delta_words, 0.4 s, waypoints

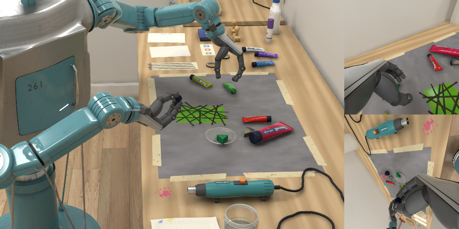R 13 715 1308, 69 -26 67, 20 96 18, 13, tips 16 30 124, 21 59 126, 5 57 125. L 183 819 1667, -16 91 -38, -95 -25 -20, 44, tips 15 -17 124, 24 -76 126, 6 -76 125. Camera 904, 0 50 87, 100 0 0

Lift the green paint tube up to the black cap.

R left 9 up 10 near 12 tipnear 16 ccw 2 tipright 10 close 13t501512497i499492497m499497498 L right 22 down 17 away 61 tipaway 12 tipright 12 close 2t500499500i500501500m500501500
